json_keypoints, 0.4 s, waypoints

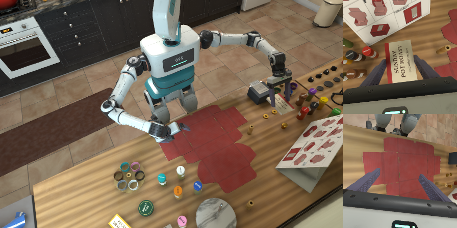R 471 -195 138, -22 48 -85, 18 88 45, 128. L 578 431 149, 49 -4 -87, -8 -100 0, 90. Base. Camera 1053 -449 1166, -56 22 -80, 46 89 -7
{"right": {"points": [497.2, -252.3, 239.7, 457.8, -259.6, 104.6, 484.7, -130.0, 170.7]}, "left": {"points": [519.1, 436.0, 252.8, 573.8, 376.5, 148.5, 582.8, 485.6, 148.5]}, "base": [0.0, 0.0, 0.000]}

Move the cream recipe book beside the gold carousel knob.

{"right": {"points": [556.9, -197.7, 288.5, 552.4, -255.3, 159.9, 554.4, -108.6, 179.4]}, "left": {"points": [518.7, 436.1, 253.6, 573.6, 378.4, 149.5, 582.4, 483.7, 149.3]}, "base": [0.1, -0.1, 0.000]}
